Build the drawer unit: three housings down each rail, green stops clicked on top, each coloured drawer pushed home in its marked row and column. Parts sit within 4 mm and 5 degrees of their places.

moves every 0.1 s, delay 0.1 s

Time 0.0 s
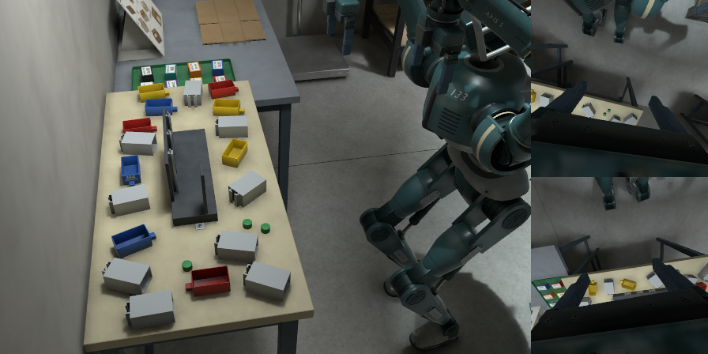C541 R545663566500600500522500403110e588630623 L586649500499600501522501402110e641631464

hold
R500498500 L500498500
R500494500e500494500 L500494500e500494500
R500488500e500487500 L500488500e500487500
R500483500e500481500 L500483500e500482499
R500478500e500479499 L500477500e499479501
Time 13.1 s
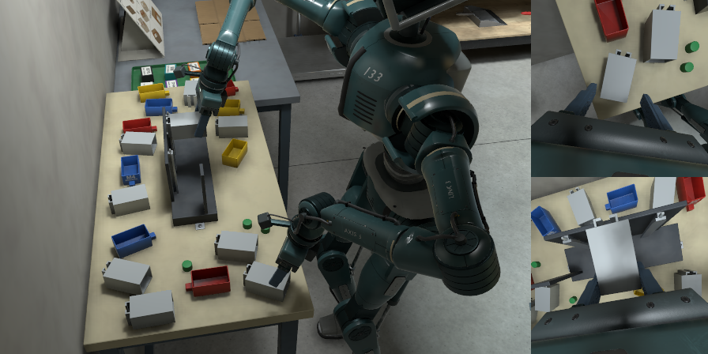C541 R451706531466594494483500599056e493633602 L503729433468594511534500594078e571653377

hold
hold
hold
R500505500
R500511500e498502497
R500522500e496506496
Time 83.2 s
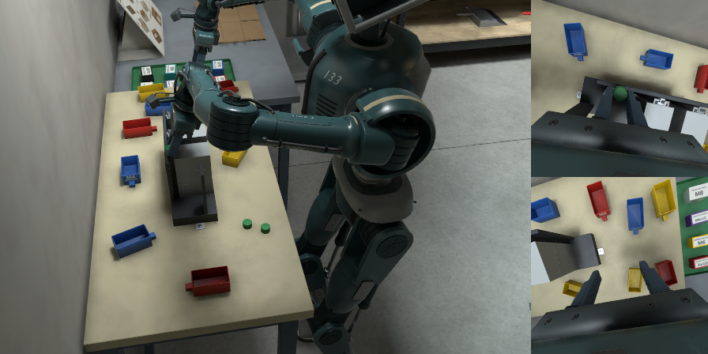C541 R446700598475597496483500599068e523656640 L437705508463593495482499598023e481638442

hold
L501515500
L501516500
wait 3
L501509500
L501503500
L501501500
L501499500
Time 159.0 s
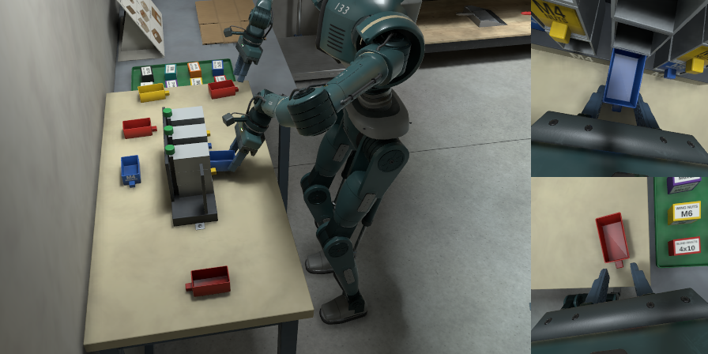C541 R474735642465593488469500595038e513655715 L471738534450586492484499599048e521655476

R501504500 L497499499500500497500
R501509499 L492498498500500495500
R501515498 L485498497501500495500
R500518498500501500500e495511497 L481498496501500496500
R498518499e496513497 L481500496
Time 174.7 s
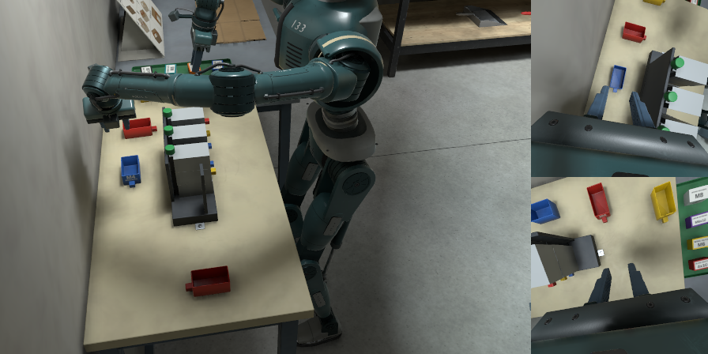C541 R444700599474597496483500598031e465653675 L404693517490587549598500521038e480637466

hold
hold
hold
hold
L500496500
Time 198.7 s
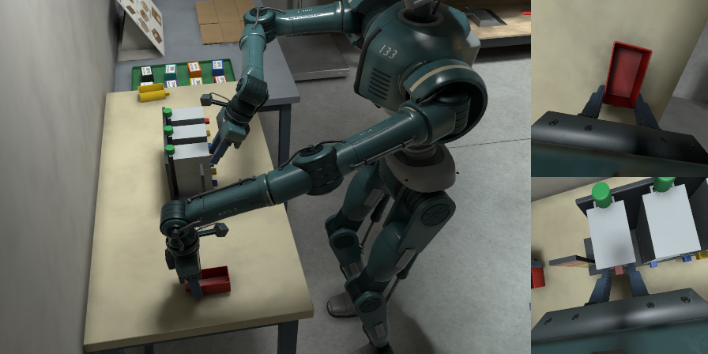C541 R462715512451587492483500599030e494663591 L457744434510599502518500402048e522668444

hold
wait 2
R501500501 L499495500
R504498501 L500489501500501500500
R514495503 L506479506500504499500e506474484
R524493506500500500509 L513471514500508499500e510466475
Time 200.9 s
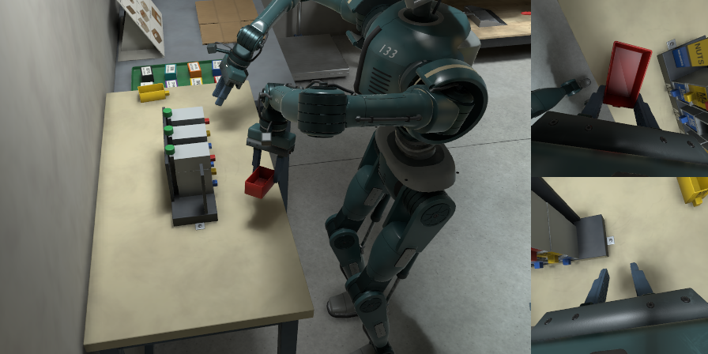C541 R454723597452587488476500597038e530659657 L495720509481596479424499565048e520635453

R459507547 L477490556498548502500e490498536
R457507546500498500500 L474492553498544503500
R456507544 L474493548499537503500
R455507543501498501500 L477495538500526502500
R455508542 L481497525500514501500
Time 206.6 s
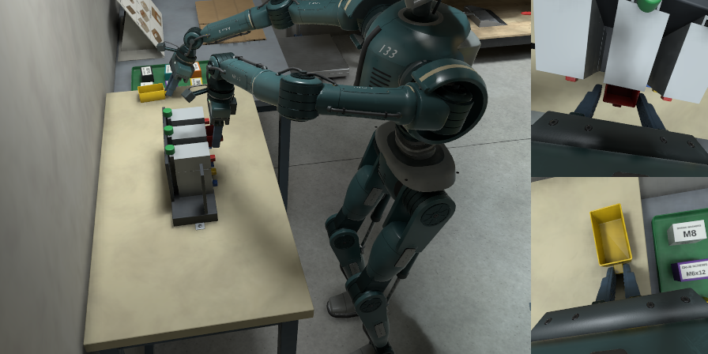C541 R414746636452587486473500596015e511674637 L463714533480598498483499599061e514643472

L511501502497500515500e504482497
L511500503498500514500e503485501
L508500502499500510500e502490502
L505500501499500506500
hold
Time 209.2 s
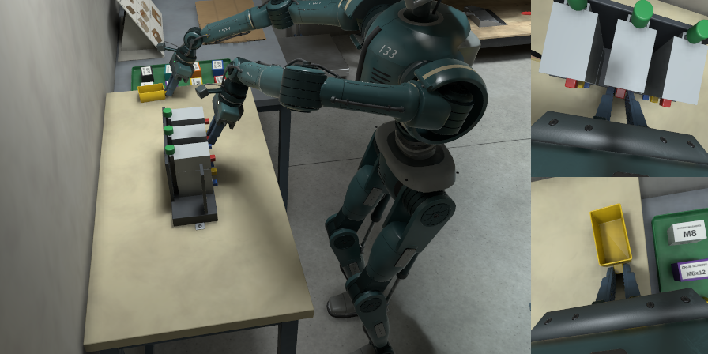C541 R414746636452587486473500596015e511674637 L459715532457590494483499599022e515639473

hold
R500496500 L502499500
R501489499 L506498501
R505474493 L514495502
R512463484 L523492502e504485496
R523462471499500501500 L532490492
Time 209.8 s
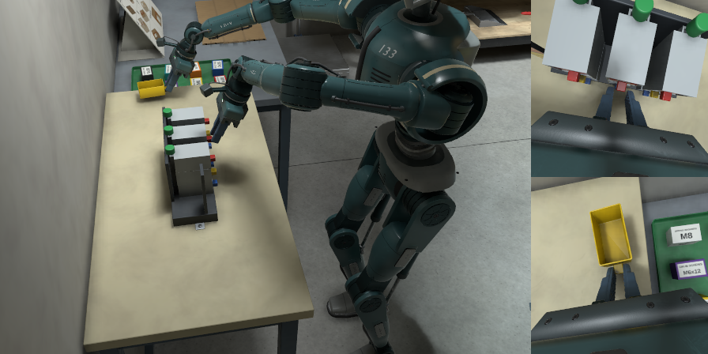C541 R416736632452587487473499596015e515667643 L465713533457590494483499599022e516636472

R531467460499501501500 L537489478500500499500
R534471454499501501500 L536489464501500497500
R535473451499501501500 L534489455501500496500
R536476452499501501500 L532490451500499496500
R536477451499501501500 L532490450500499495500e527487452
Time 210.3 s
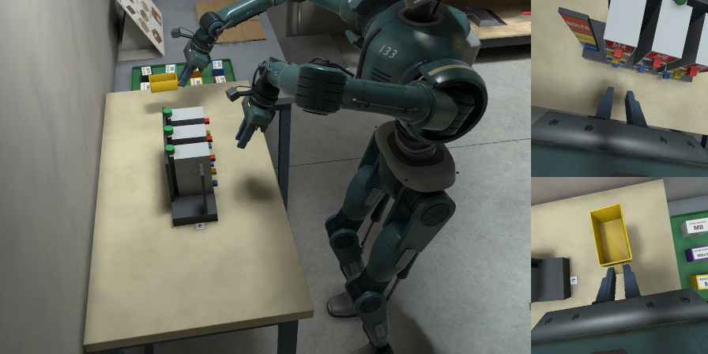C541 R434721609449585487475500597015e525658654 L484707514460591494483499599022e524627450

R535477452499501501500e503491502 L531490451500500495500e531489452
R536477452499501501500 L531490451500500495500e535494451
R536478452499501501500 L530491450500500495500e540497452
R536479452500501501500 L529491451500500494500
R535478452500501501500 L528491455500500494500
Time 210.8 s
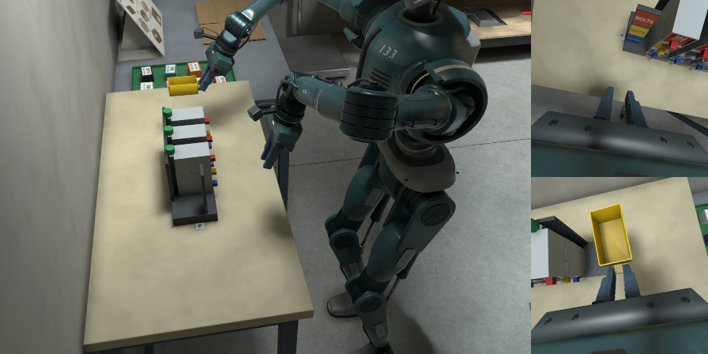C541 R455707581446583488477499597015e524655653 L501701485469595495483500599022e543624425

R536477452499501501500 L525493459501500495500
R536478453499501502500e477490478 L519495468500500496500
R536478452 L514498477500500497500
R535481452500501501500 L508500488500500497500
R537485451499502501500 L502502495
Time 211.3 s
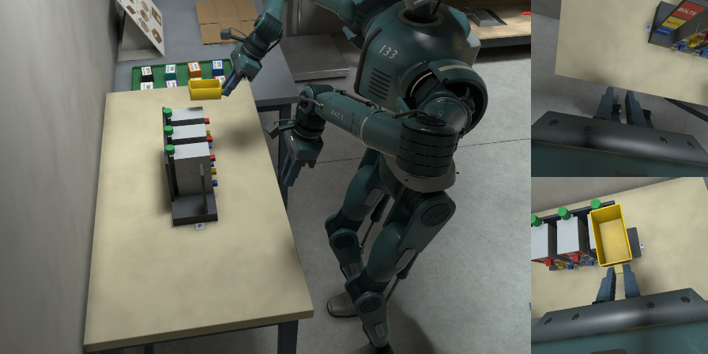C541 R472697558443582488479499598015e510650639 L509700473474596496483499599022e560629412

R537494451e468492448
R536505453500501501500e470496445
R527526465500501502500e478511453 L500500500
R516545479499501502500e487526468
R507553490499501501500e494530483
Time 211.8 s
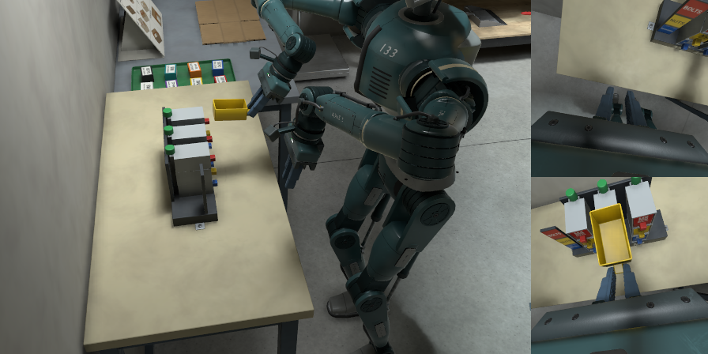C541 R487705538440579490482499598015e497653614 L509700472475597496483500599022e560628412

R500550497499501501500
R496539499
R494526499500501501500
R494514499500501501500
R495505499
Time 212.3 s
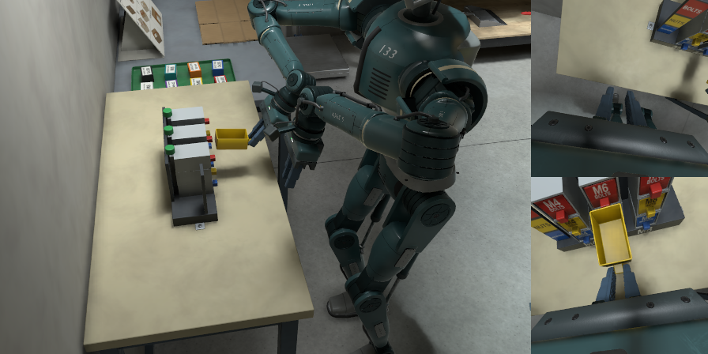C541 R485723537439578490484500599015e497664612 L509700472475597496483500599022e560629412

hold
hold
hold
R500507501501500499500
R500513501501500498500
R498514500
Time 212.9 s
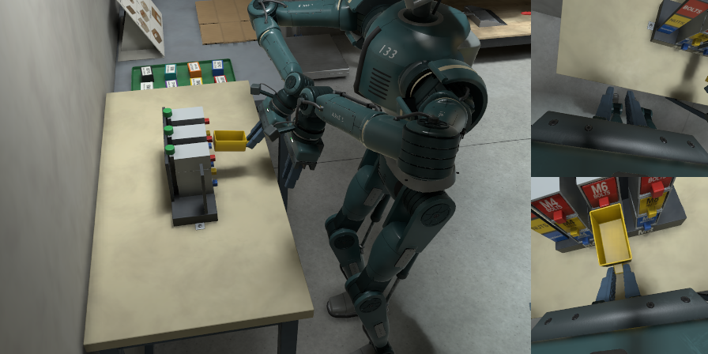C541 R485725537439579491484499599015e497666612 L509700472475597496483500599022e560629412

R496510499
R494505499
R492500499
R491498499e499493499
R492499498e499495499
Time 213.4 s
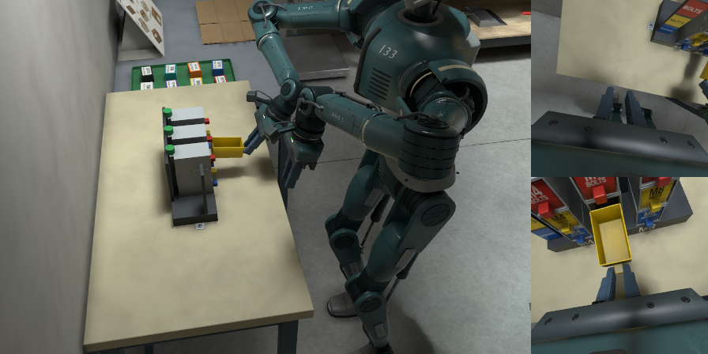C541 R481728536440580491484499599015e497666612 L509700472475597496483500599022e560629412

R494500499
R497501499
R498501500500500498500
R499501499501500497500
R498500500501500497500
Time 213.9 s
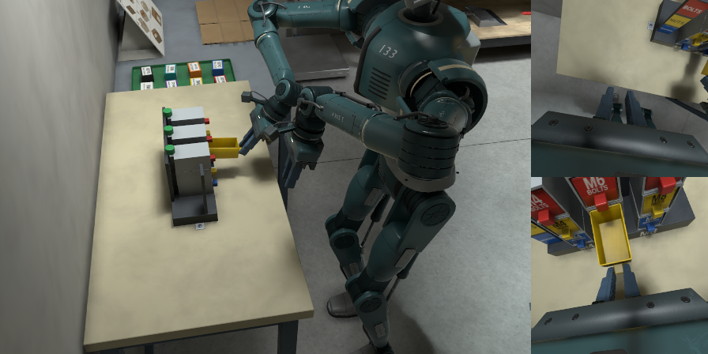C541 R480729536442581491484499599015e497665612 L509700472475597496483500599022e560629412

R498499500500500497500
R496499500500500497500
R495498499501500497500
R496499499
hold
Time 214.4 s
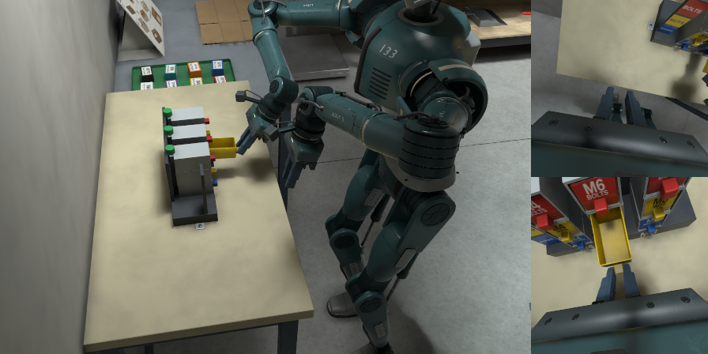C541 R478728535445583492484499599015e497664612 L509700472475597496483500599022e560629412

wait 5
R500501501
hold
hold
hold
R497499500501501497500
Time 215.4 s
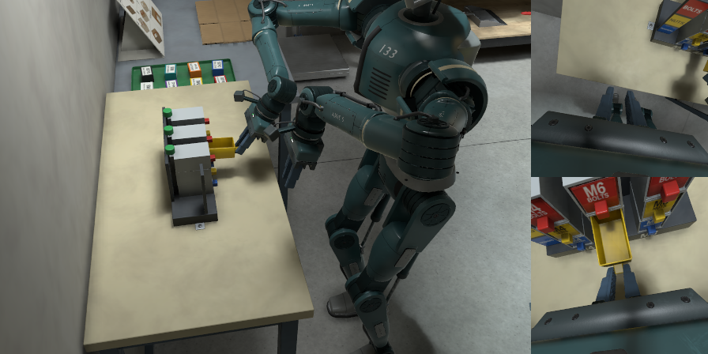C541 R477728536445583491483499599015e497664612 L509700472475597496483500599022e560629412

R492497499501501496500
R483496497501500495500
R476497496500500496500
R472498495500500497500
R471499494
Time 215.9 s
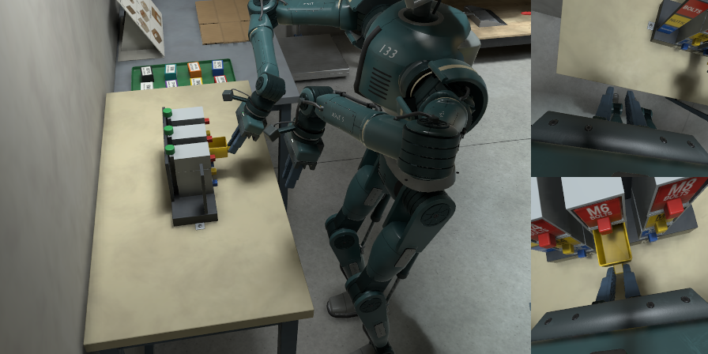C541 R468726534452587493484499599015e496662611 L509700472475597496483500599022e560629412

R474500495e498497493
R480500497e498495493
R488500498e499498496
R493500499500500500516
R496500499
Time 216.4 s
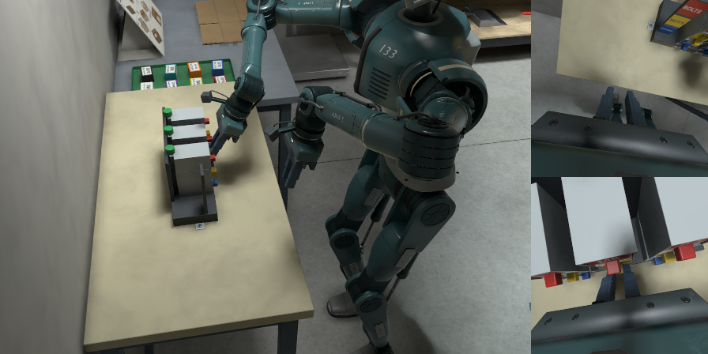C541 R459726532452587493484499599015e496661609 L509700472475597496483500599022e560628412

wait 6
R500499500
hold
hold
R503498500
R508497501500500501500
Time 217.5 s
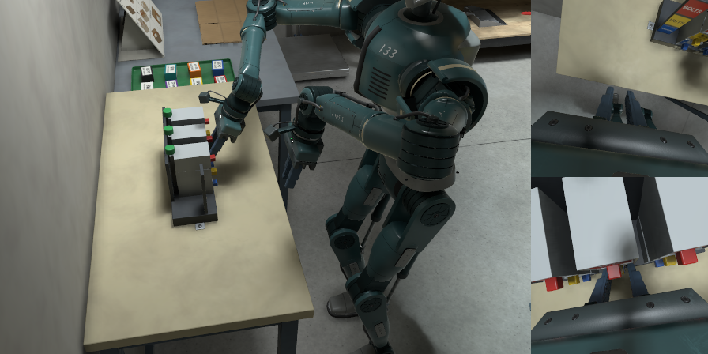C541 R459726532452587493484499599030e496661608 L509700472475597496483500599022e560628412

R522492504500500502500
R538487507500500502540
R542473508498500506539
R539466507498500509500
R533467505498500509500e500484503
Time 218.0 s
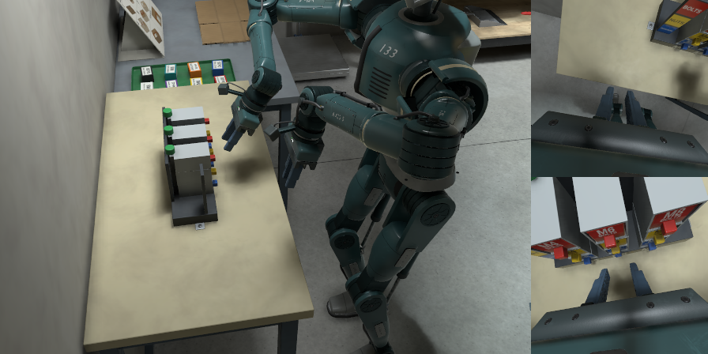C541 R474718535446583491484500599046e497658613 L509700472475597496483500599022e560628412

R525473504498500509500
R515485503499500506500
R507495501500500503500
R502500500
hold
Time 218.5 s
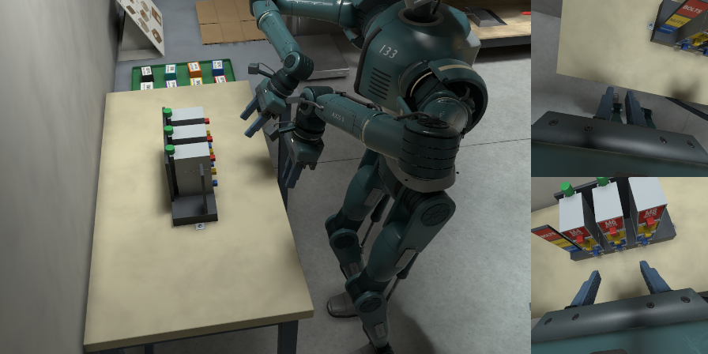C541 R483708536437577489483500599070e496655613 L509700472475597496483500599022e560629412

hold
hold
hold
hold
hold
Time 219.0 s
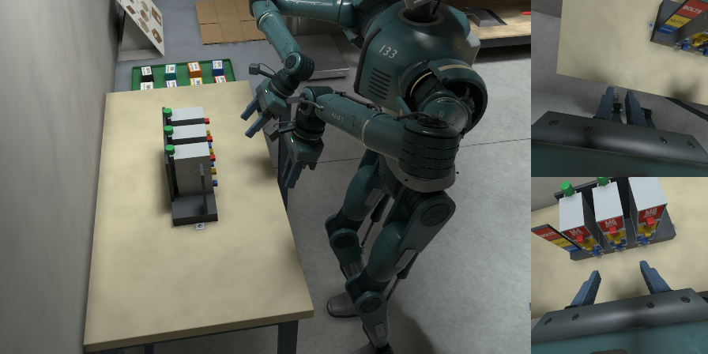C541 R483708536437577489483500599070e496655613 L509700472475597496483500599022e560629412

hold
hold
hold
hold
hold
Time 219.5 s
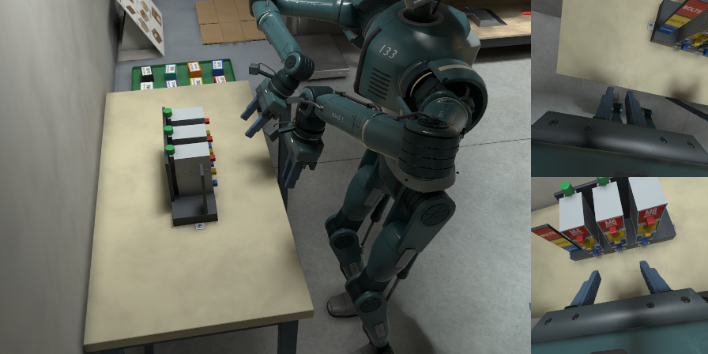C541 R483709536437577489483500599070e496655613 L509700472475597496483500599022e560629412

done
